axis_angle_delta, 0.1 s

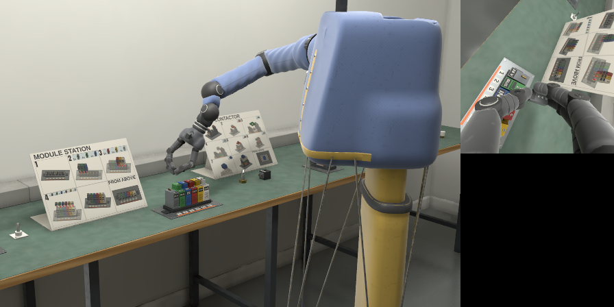R 653 -286 172, 53 21 -82, 82 -37 43, 14, tips 0 -21 177, 15 2 171, -15 29 180. Base. Camera 332 2079 853, 4 -97 -25, -100 -4 1

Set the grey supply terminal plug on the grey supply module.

position: 0.2 2.2 -0.5; rotation: 0.94 0.26 -0.21 9.5; gripper: 0.0; thumb: 0.0 1.6 -0.6; index: 0.0 0.2 0.1; middle: 0.0 -3.2 -1.2
base: 0.0 0.0 0.0
